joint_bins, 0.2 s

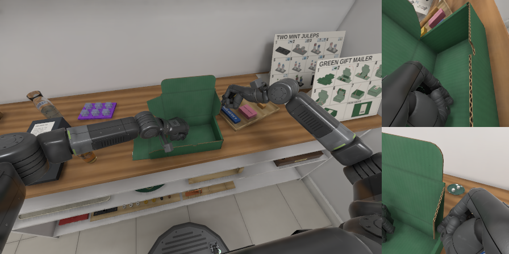R joints 34 56 -27 103 77 -52 27, 516 -237 954, 4 57 -82, 99 11 13, 0, tips 21 44 80, 18 46 124, 6 43 75, -10 41 66, -22 39 60. L joints 75 20 -99 86 64 -29 7, 494 -69 816, 14 -11 -98, -38 91 -15, 0, tips 21 -44 80, 17 -47 124, 6 -44 75, -10 -40 66, -22 -39 60. Torso joints 297. Base. Head -12 48. Camera 85 -17 1384, 63 -14 -77, -21 -98 1

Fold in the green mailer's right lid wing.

142 127 125 110 146 109 93 0 128 128 128 128 128 128 128 128 128 128 128 128 128 128 128 128 128 128 128 128 128 128 0 128 128 128 129 131 127 128 128 128 128 128 128 128 128 128 128 128 128 128 128 128
